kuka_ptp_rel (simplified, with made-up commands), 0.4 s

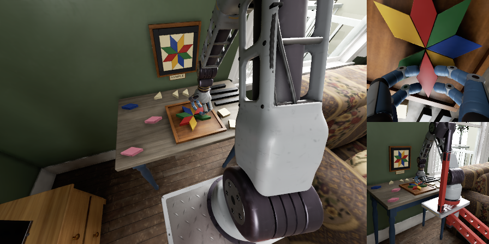R joints 10 32 119 1 29 -32, 772 -81 30, 0 0 -100, 93 36 0, 25, tips 19 -22 131, 18 20 131, -18 18 131, -18 -20 131. Torso joints 354. Camera 305 167 541, 62 -19 -76, -29 -96 0

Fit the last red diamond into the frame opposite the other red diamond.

PTP_REL {A1 -0.31, A2 0.06, A3 0.32, A4 0.00, A5 -0.38, A6 0.30}
GRIP(10.4)
SET_index({index_x 1.0, index_y -0.7, index_z -0.8})
SET_middle({middle_x 1.0, middle_y -0.1, middle_z 0.9})
SET_ring({ring_x 1.0, ring_y 0.1, ring_z -0.9})
